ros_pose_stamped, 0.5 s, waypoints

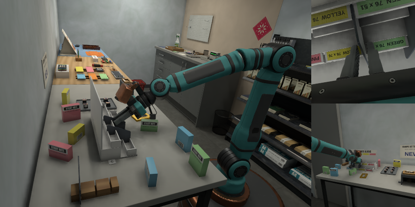R 715 -48 66, 81 6 -59, -8 100 0, 16. Base. Camera 832 675 453, -34 -86 -38, -94 32 11
pose: {position: {x: 0.7149, y: -0.0478, z: 0.0659}, orientation: {x: -0.034, y: 0.890, z: 0.016, w: 0.455}}
gripper: {position: 0.0157}
base: {forward: 0.0000, left: 0.0000, turn_left: 0.000}

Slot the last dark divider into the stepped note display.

pose: {position: {x: 0.7067, y: -0.0471, z: 0.0859}, orientation: {x: -0.029, y: 0.890, z: 0.018, w: 0.454}}
